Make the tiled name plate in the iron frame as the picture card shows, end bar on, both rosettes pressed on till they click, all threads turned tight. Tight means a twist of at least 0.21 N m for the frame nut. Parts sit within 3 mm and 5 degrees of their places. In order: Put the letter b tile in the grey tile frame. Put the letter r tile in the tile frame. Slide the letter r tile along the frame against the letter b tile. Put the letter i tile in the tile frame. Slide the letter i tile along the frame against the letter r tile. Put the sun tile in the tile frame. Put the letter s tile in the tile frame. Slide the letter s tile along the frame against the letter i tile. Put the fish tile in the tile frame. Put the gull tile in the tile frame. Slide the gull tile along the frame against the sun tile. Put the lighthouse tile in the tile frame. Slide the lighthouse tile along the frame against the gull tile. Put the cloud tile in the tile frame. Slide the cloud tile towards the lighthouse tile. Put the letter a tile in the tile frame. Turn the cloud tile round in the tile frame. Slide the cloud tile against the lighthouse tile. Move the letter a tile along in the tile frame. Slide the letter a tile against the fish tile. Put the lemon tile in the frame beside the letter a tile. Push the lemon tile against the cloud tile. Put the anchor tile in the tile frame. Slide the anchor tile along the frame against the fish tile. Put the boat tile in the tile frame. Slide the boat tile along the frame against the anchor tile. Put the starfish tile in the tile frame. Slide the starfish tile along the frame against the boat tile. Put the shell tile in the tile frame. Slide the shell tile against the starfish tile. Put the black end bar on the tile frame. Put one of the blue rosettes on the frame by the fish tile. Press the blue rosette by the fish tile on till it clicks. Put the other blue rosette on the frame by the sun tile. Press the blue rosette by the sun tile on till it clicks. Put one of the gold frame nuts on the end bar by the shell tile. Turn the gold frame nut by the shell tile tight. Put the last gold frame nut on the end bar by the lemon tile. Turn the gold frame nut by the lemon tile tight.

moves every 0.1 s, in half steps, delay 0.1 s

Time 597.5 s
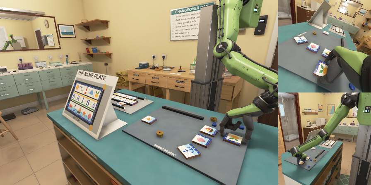C519 R587588362484597481426500567035t516513624i515581625m506544572r490540564e602515420

Rt500510499i500492499m500500497r500500497
Rm500500497
Rm500500497r500500497
Rm500500497r500500497
hold
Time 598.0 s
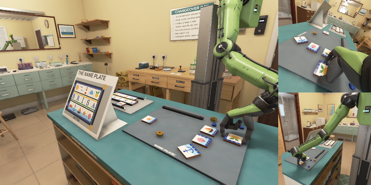C519 R587588362484597481426501567033t515513624i515580625m506544568r491541560e602515420

Rt500510499m500500497r500501497
hold
Rm500500497
Rm500501498r499501499
hold
R500506502
R500496502502500502500
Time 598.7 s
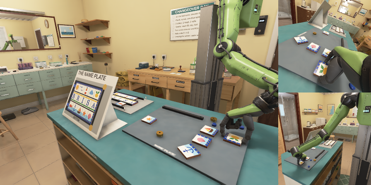C519 R587588362484597481426501567034t515514624i515580625m506545563r490542556e602515420

R500482500502500504500
R500470496500498504500
R494466494498496504500
R471476481494488504500
R447488461488476502500
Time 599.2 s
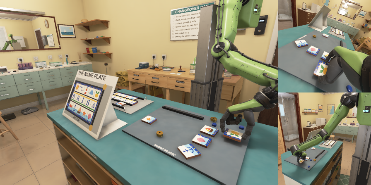C519 R586582362482596481425498566033t515514624i515580625m506545563r490542556e599515422

R420492442484462504500
R404488431482450506500
R404484431484442508500
R414484438486436510500
R429486452490436512500
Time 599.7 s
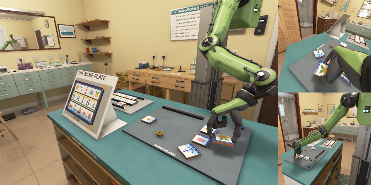C519 R566578348487593464407501536033t515514624i515580625m506545563r490542556e584510424

R441490466496436514500
R453496475500436514500
R464498483500434514500
R474500491502436514500
R482500498504436514500
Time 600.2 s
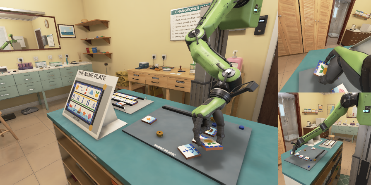C519 R551574339500591458403491479033t515514624i515580625m506545563r490542556e569501430

R490502506506436514500
R496502512506436514500
R501504520508438512500
R505508528508438512500
R509510538510438512500
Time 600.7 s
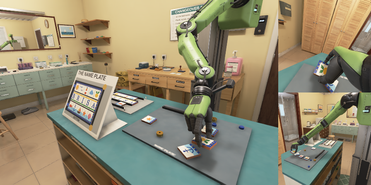C519 R549573341511594467431483429033t515514624i515580625m506545563r490542556e558492435

R511512548510436510500t502510500i501492500r500501499
R512514558510436508500
R510516570510436506500
R510518580510436504500
R510518594510436502500t500508499i501490499
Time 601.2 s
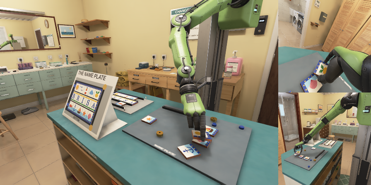C519 R552576355517597483482486403033t516515625i515580625m506545563r489543555e552484439

R507518608510438498500
R503516622510440496500
R497514630508446492500
R494512634508452490500
R490508636508460490500
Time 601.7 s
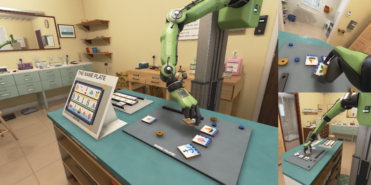C519 R553579384522597502535494407033t516514625i515580625m506545563r489543555e547478446

R488504636508466488500
R485500630506472488500
R485496620504478488500
R488496590504484492500
R492498558502490494500
